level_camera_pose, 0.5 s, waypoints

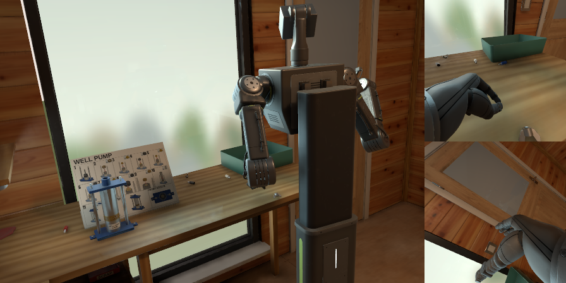R 609 184 1727, -87 -12 48, 46 16 87, 81, tips 13 -10 103, 18 89 104, 3 90 105, -11 90 102, -24 88 86. L 190 616 1416, 53 80 28, 47 0 -88, 0, tips 13 -34 103, 14 -44 103, 5 -37 56, -8 -33 50, -18 -33 45. Base. Camera 656, -2 26 97, 100 8 0
R652546682413488548546516587081t500500500i500500500m500500500r500500500l500500500 L547654604553580528547500412000t500500500i500500500m500500500r500500500l500500500 B500500500

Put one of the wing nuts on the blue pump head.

L518647610546580539565500424000t500504502i499495502m500500506r500500505l500500504
